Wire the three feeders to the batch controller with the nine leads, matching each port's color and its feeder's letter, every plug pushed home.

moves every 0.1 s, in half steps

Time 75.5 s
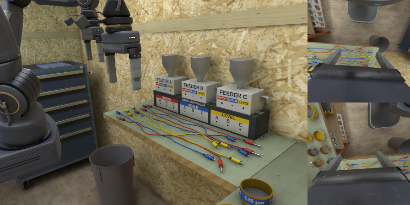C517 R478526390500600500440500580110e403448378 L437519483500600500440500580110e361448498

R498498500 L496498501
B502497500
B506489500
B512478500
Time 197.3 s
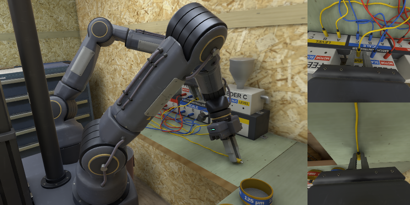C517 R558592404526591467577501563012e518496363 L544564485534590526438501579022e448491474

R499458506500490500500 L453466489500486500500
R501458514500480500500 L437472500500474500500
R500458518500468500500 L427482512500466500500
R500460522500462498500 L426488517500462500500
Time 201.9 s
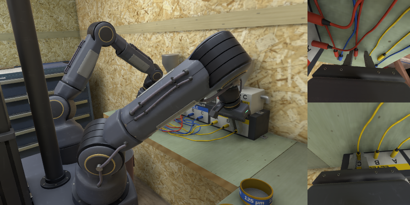C517 R575588447533591525439500579012e530509362 L478592534467591526439500421026e446492482

hold
R498500500
hold
L498502498
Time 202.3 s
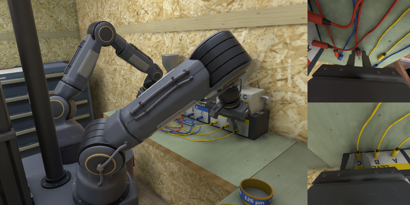C517 R575588447534590526439500579022e530509362 L478592534467591526439500421019e446492482

L498504500
L498506500
hold
hold
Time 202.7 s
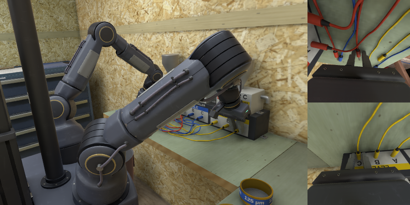C517 R575588447534590526439500579022e530509362 L478593534467591526439500421019e446492482

L498500498500500500480
hold
hold
hold
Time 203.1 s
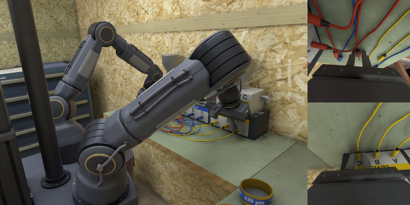C517 R575588447534590526439500579022e530509362 L477593534467591526439500421016e446492482

hold
hold
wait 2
R489486494 L500480498
R481474485 L501460494500502500500
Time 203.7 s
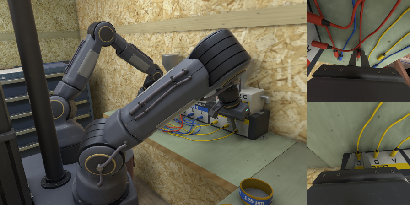C517 R574586446534590526439500579022e529508362 L478591533467591526438500421012e446492482

R478466480 L508436478500510498500
R479472478 L515426462500518500500
R479474478 L524424448500528500500
R481478475 L530432445500536500500
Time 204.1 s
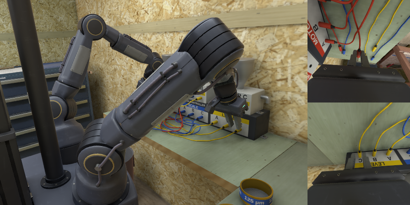C517 R570581442534590526439500579022e524503358 L482577525472591531427500431012e438486477

R483478475 L537440440500540500500
R482478473 L542446435500542500500
R482480473 L548454433500540500500
R480482473 L552460433500540500500
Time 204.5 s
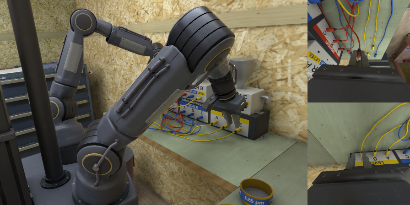C517 R567577436534590526439500579022e518499353 L491566512482591538410500455012e433482471

R482482471e475486476 L553462430500542500500
R482482471 L553466430500542500500
R482482471 L557470426500542500500
R480484471 L556478424500542500500
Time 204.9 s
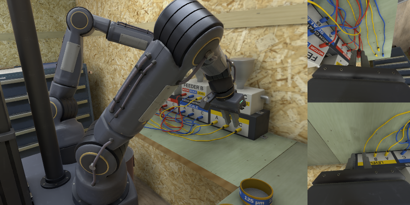C517 R563574430534590526439500579022e512495349 L503560497493591542401500484012e433481467

R480486471 L556484424500542498500e514504487
R480484471 L557492426500542498500
R480484471 L560496423500542498500
R480484471 L558498421500542500500
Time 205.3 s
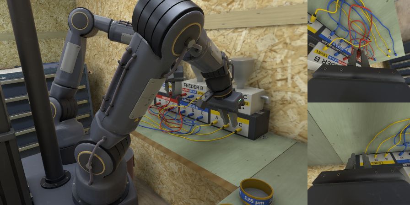C517 R560571424534590526439500579022e504491346 L515558481506591542401500514012e436482463

R480486469 L558498421500542500500
R480486469 L556502422500540500500
R480484469 L558504421498540498500
R478484472500500502500 L556508422498542498500
